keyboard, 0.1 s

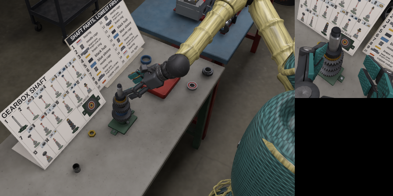R -61 999 886, -76 64 13, 17 0 98, 75. Base. Camera 1223, 0 77 64, 100 0 0

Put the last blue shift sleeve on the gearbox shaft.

> d3 f8 w22 e2
